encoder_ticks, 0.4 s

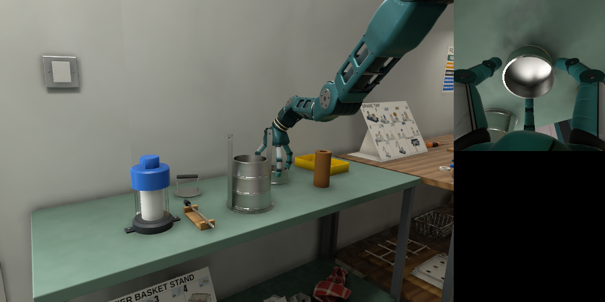R joints 53 42 46 33 -64 122, 463 -414 49, 0 0 -100, -100 6 0, 102, tips 0 -61 153, 51 29 152, -51 29 152. Torso joints 768. Base. Camera 162 677 363, 41 -89 -22, -91 -42 0
2647,2526,2575,2422,1321,3441,102,0,-61,153,51,29,152,-51,29,152,768,0,0,2048

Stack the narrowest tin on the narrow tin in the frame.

2647,2528,2554,2428,1339,3427,105,0,-60,153,52,30,153,-52,30,152,768,0,0,2048
